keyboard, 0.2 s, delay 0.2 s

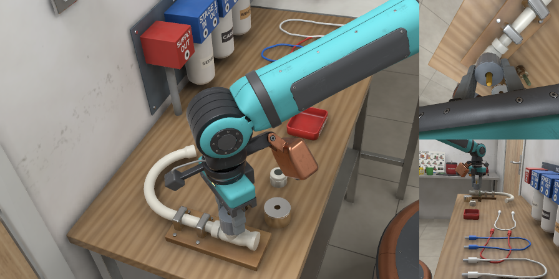R -38 673 532, 0 100 0, -47 0 88, 42. Camera 755, -8 67 74, 99 11 0

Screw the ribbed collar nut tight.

> z34
